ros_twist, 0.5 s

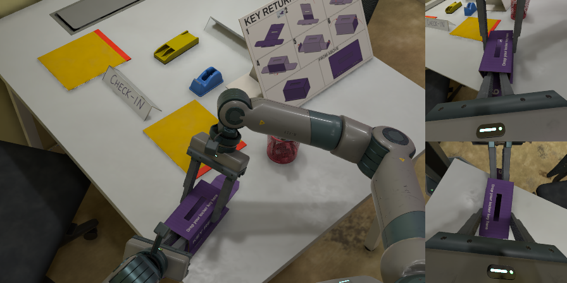R 572 -127 42, -19 43 -88, 90 44 2, 73. L 540 -55 19, 49 -60 -63, -77 -63 0, 18. Camera -63 219 1142, 55 -33 -77, -50 -86 1

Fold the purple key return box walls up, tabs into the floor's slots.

right_twist: {linear: {x: 0.001, y: -0.001, z: -0.013}, angular: {x: 0.01, y: -0.01, z: 0.00}}
right_gripper: {position: 0.067}
left_twist: {linear: {x: 0.000, y: 0.000, z: 0.000}, angular: {x: 0.00, y: 0.00, z: 0.00}}
left_gripper: {position: 0.018}
